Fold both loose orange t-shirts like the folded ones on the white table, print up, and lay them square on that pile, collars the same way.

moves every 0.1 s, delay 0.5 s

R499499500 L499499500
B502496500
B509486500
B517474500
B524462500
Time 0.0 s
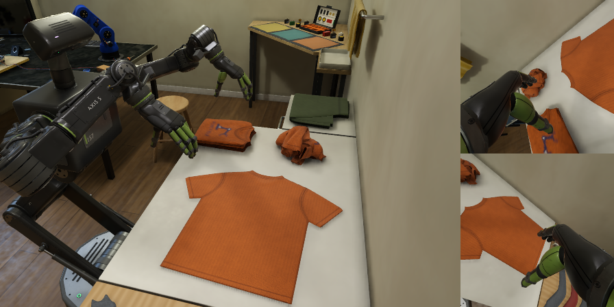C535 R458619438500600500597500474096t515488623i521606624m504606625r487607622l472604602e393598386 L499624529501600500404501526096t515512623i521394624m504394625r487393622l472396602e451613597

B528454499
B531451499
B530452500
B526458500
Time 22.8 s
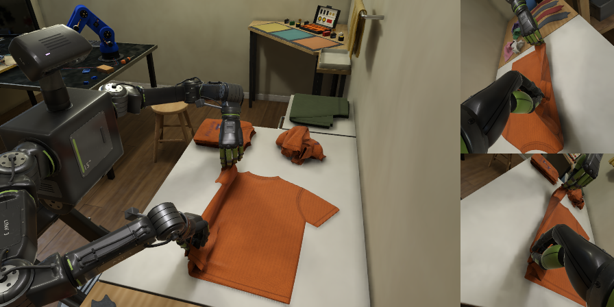C535 R468674401500600500532500595000t515544622i520558625m503556625r488553622l473555609e400633340 L496659475500600500505500600000t517448620i523442627m504448625r488453622l472451609e462634558

R507504496 L520512494500503499500
R507505497 L519514495500502499500
R507505498 L518517495500502500500
R507505497 L517518495500503500500
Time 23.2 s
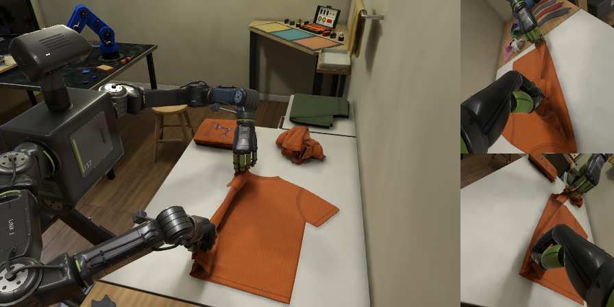C535 R473675400500600500532500595000t515544622i520558625m503556625r488553622l473555609e402634342 L507664472500600500511500599000t517448620i523442627m504448625r488453622l472451609e466635549

R506505497 L515518495500503499500
R505505498 L512516495500502499500
R503504499 L509513497
R502503499 L506510498500501499500
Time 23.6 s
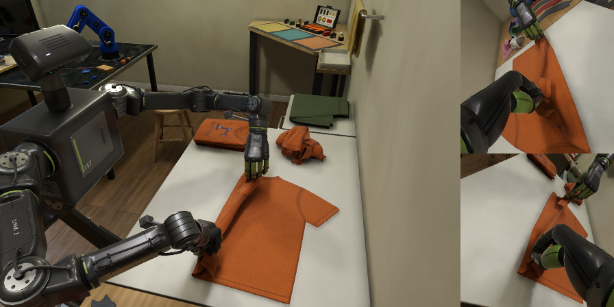C535 R476677399500600500532500595000t515544622i520558625m503556625r488553622l473555609e404635343 L515669470500600500515500599000t517448620i523442627m504448625r488453622l472451609e469636543

hold
hold
L499499501
hold
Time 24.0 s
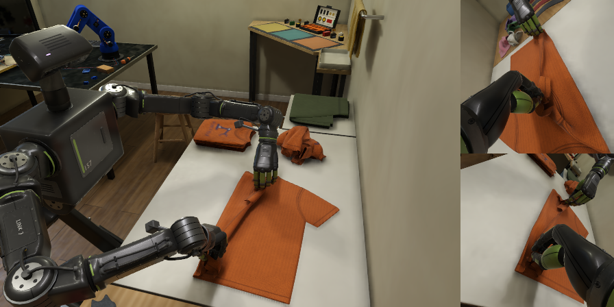C535 R479680397500600501532499595000t515544622i520558625m503556625r488553622l473555609e406636344 L522677468500600500519500598000t517448620i523442627m504448625r488453622l472451609e471638535

hold
hold
hold
R498498501 L495494502
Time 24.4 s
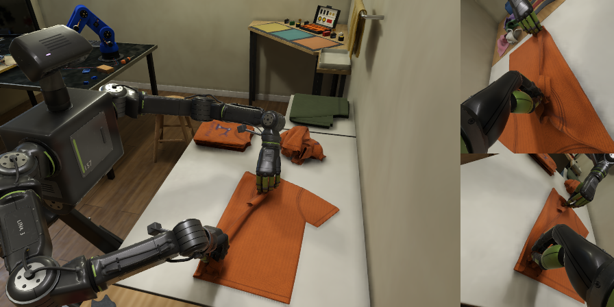C535 R480681397500600500532500595000t515544622i520558625m503556625r488553622l473555609e406636345 L524680467500600501520499598000t517448620i523442627m504448625r488453622l472451609e471639532

R496496502 L490490503500499500500
R494494502 L485486505500497501500
R492493503 L480483506500497501500e495495521
R491494504 L475481507500497500500
R489494505 L471482508500497500500
R487494504 L470486509500496500500
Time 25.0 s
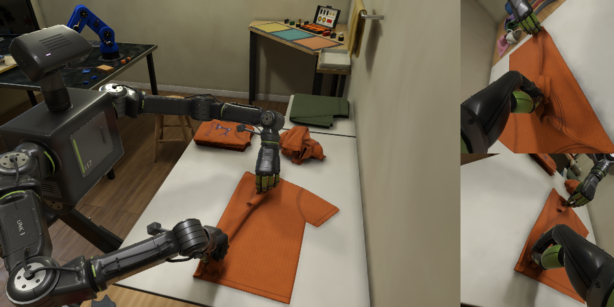C535 R480681397500600500532500595000t515544622i520558625m503556625r488553622l473555609e406636345 L523678467500600501519499598000t517448620i523442627m504448625r488453622l472451609e471639533

R486495504e493495495 L470488509500496500500
R485496505 L469489508500496501500
R484496505 L467491508500496501500
R483497506 L466494509500496501500
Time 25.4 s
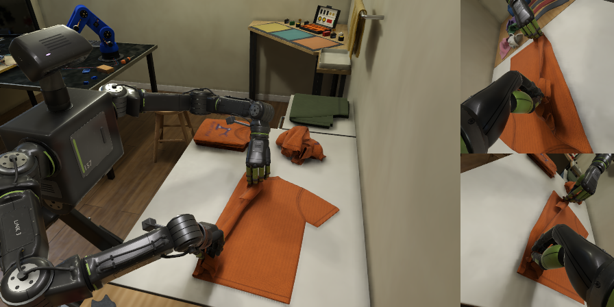C535 R477679399500600500532500595000t515544622i520558625m503556625r488553622l473555609e404636343 L514672470500600501515499599000t517448620i523442627m504448625r488453622l472451609e468637543

R483498506 L466497509500497500500e485495524
R482500506 L465500509500497500500
R482503506 L464504510500496501500
R483505506 L466508509500496501500
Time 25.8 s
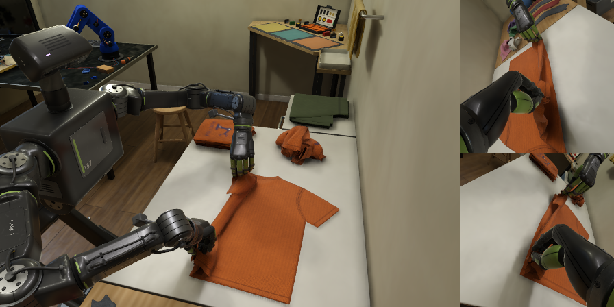C535 R471677400500600500532500595000t515544622i520558625m503556625r488553622l473555609e401634341 L501667474500600500509499600000t517448620i523442627m504448625r488453622l472451609e464637554

R484505505 L470510508500497500500
R488504504 L476509507
R492503502 L483507505500499500500
R497501500500500501500 L494504502
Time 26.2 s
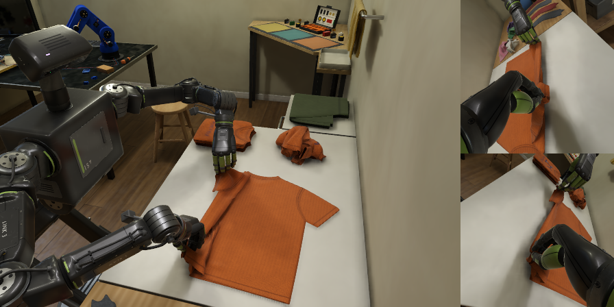C535 R463677403500600500532500595000t515544622i520558625m503556625r488553622l473555609e396634339 L486667478501600501504499600000t517448620i523442627m504448625r488453622l472451609e457635565

R502499499501500502500 L504500498500501501500
R506498498501500503500 L512498496500502501500
R509498497501500503500 L517498495500502500500
R510497497501500504500 L521498495500503500500
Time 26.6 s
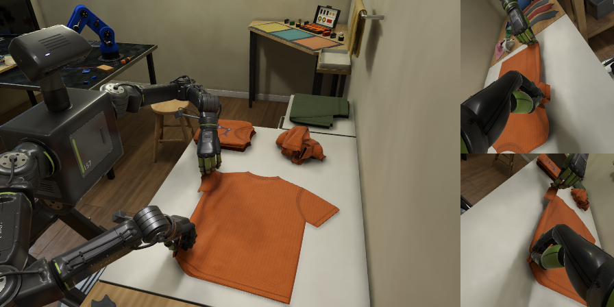C535 R458679405500600500532500595000t515544622i520558625m503556625r488553622l473555609e393634338 L475671481501600500500500600000t517448620i523442627m504448625r488453622l472451609e450636573

R511497496501500504500 L523498494500503500500
R512498496501500505500 L524499493500503500500
R512499496501500505500 L524500493500504501500
R512500496501500506500 L525502493500504503500
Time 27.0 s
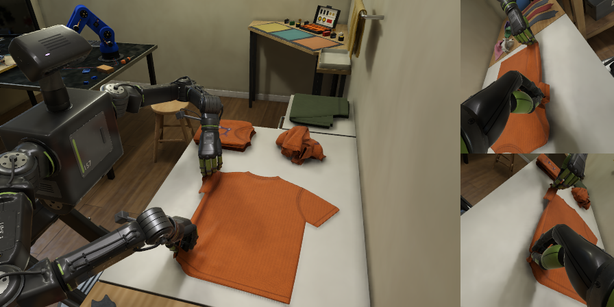C535 R459680404497600501532500595000t515544622i520558625m503556625r488553622l473555609e394635338 L477671480500600500501500600000t517448620i523442627m504448625r488453622l472451609e450636572

R512501496501500506500e515499508 L526504493501504504500
R512501496502500506500e517497509 L526507492501504504500
R511500496502500506500e515500509 L526508492501504504500
R511501496501500506500 L525508493501504504500
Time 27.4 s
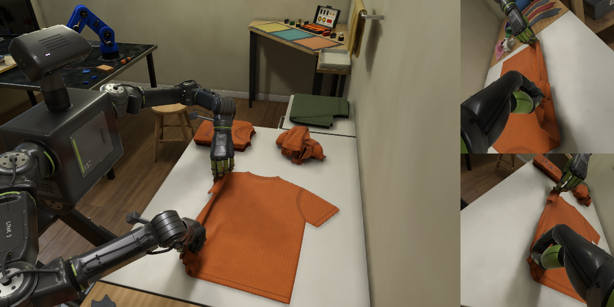C535 R464679403490599503532500595000t515544622i520558625m503556625r488553622l473555609e399635340 L487671477499600501506499600000t517448620i523442627m504448625r488453622l472451609e456638566

R511502497501500506500 L524509493501504505500
R511502497502500506500 L522510493501503506500
R510502497502500506500 L521511493501503506500
R509502496501500506500 L519511494501503505500
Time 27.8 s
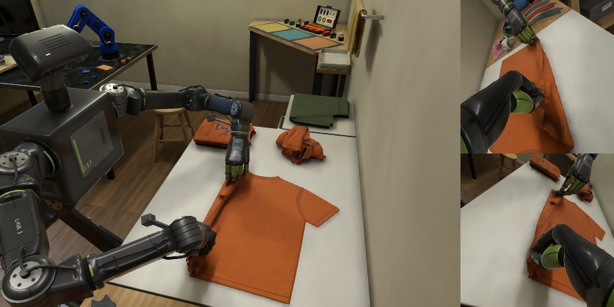C535 R470679401481598506532501595000t515544622i520558625m503556625r488553622l473555609e405635344 L499674474492600502512499599000t517448620i523442627m504448625r488453622l472451609e462639556

R508502497501500505500 L516510495501503504500
R506502498501500504500 L512508496501502503500
R504501499500500503500 L508505498501501502500
L504502499
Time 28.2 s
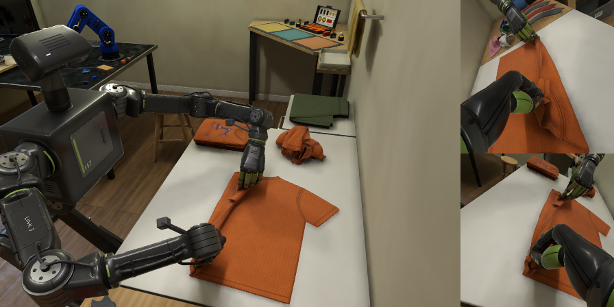C535 R474680399472596508531501595000t515544622i520558625m503556625r488553622l473555609e412636348 L509678471484599504517499598000t517448620i523442627m504448625r488453622l472451609e468640542

hold
hold
hold
L499499501500500500500t500492496i497516494
